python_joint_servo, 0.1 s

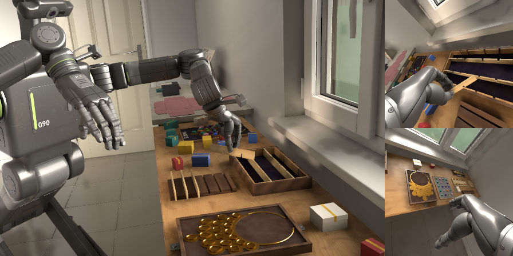R joints 103 40 -67 117 -112 101 -110, 486 -131 258, 0 0 -100, 100 0 0, 96, tips 15 -12 123, 21 106 124, 4 106 125, -13 107 122, -28 104 102. L joints 105 46 -103 97 72 -108 140, 516 325 90, 0 -4 -100, 3 -100 4, 0, tips 15 -40 124, 23 -54 125, 6 -54 125, -10 -40 58, -21 -40 52. Torso joints 191. Base. Camera 1087 -566 466, -60 75 -28, 79 61 -8
right.servo_j([1.802, 0.699, -1.176, 2.041, -1.949, 1.765, -1.923])
right.gripper.move(0.096)
right.move_thumb(0.015, -0.012, 0.123)
right.move_index(0.021, 0.106, 0.124)
right.move_middle(0.004, 0.106, 0.125)
right.move_ring(-0.013, 0.107, 0.122)
right.move_little(-0.028, 0.104, 0.102)
left.servo_j([1.833, 0.802, -1.794, 1.688, 1.253, -1.891, 2.441])
left.gripper.move(0.000)
left.move_thumb(0.015, -0.040, 0.124)
left.move_index(0.023, -0.054, 0.125)
left.move_middle(0.006, -0.054, 0.125)
left.move_ring(-0.010, -0.040, 0.058)
left.move_little(-0.021, -0.040, 0.052)
torso.move(0.191)
base.move(0.000, 0.000, 0.000)

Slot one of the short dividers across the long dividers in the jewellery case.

right.servo_j([1.800, 0.699, -1.177, 2.040, -1.950, 1.764, -1.923])
left.servo_j([1.879, 0.812, -1.871, 1.477, 1.393, -1.875, 2.560])
left.move_thumb(0.017, -0.062, 0.114)
left.move_index(0.021, -0.042, 0.120)
left.move_middle(0.005, -0.044, 0.120)
left.move_ring(-0.010, -0.041, 0.057)
left.move_little(-0.021, -0.041, 0.051)
